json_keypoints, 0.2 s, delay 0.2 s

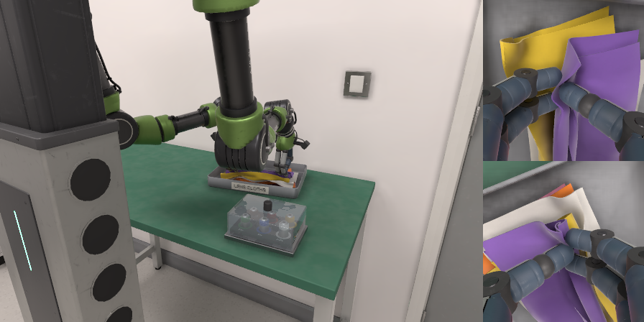R 588 -117 52, 0 0 -100, -100 2 0, 0, tips 0 0 141, 12 10 144, -12 7 145. L 536 60 49, 0 0 -100, 97 23 0, 0, tips 0 5 141, 12 -10 145, -12 -9 145. Base. Camera -354 -529 469, 79 50 -35, 53 -85 0
{"right": {"points": [587.8, -117.6, 172.1, 598.1, -117.2, 52.1, 578.1, -116.9, 52.1], "thumb": [0.0, -0.4, 140.6], "index": [11.5, 10.2, 144.3], "middle": [-11.5, 6.6, 144.8]}, "left": {"points": [535.6, 59.8, 168.5, 545.8, 62.3, 48.6, 526.3, 57.7, 48.5], "thumb": [0.0, 5.3, 141.4], "index": [11.5, -9.7, 144.7], "middle": [-11.5, -8.7, 145.1]}, "base": [0.0, 0.0, 0.000]}

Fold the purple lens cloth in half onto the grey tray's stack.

{"right": {"points": [578.5, -119.6, 168.4, 588.6, -119.3, 48.4, 568.6, -118.9, 48.4], "thumb": [0.0, 13.4, 132.5], "index": [11.5, -2.9, 138.3], "middle": [-11.5, -7.5, 137.5]}, "left": {"points": [525.5, 57.2, 164.2, 535.8, 59.8, 44.2, 515.9, 55.1, 44.2], "thumb": [0.0, -9.9, 133.1], "index": [11.5, 4.2, 138.5], "middle": [-11.5, 6.1, 137.8]}, "base": [-0.1, 0.2, 0.000]}
